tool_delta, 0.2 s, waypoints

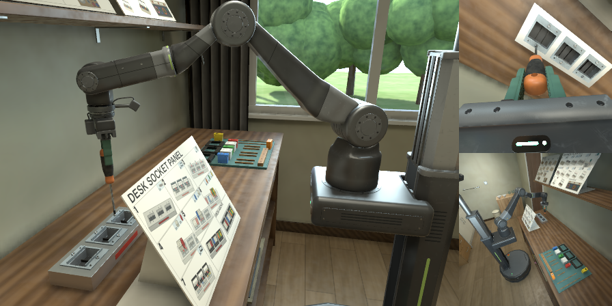R -341 319 900, 0 100 0, 44 0 -90, 31. Base. Camera 541, 0 32 95, 100 0 0

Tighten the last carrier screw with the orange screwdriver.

R501500502500500559491 B500500500
